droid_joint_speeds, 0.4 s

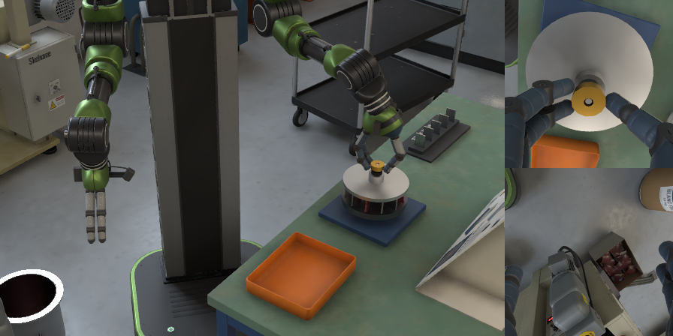R joints 10 -7 92 -3 -109 -5, 398 -282 73, 27 -5 -96, 96 -9 27, 126, tips 0 -75 146, 12 74 147, -12 74 147. L joints 17 -14 109 -22 -62 -144, 403 360 145, -1 0 -100, 66 75 -1, 28, tips 0 24 145, 12 -22 146, -12 -21 146. Torso joints 810. Base. Camera 1739 -213 1084, -82 17 -55, 20 98 0

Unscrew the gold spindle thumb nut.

[0.00, 0.00, 0.00, 0.00, 0.00, 0.00, 0.00, 0.000, 0.000, 0.000, 0.000, 0.000, 0.000, 0.000, 0.000, 0.000, -0.19, 0.13, -0.11, -0.62, -0.58, 1.21, 0.94, 0.000, -0.056, -0.026, 0.000, 0.042, -0.017, 0.000, 0.045, -0.015, 0.000, 0.000, 0.000, 0.000]
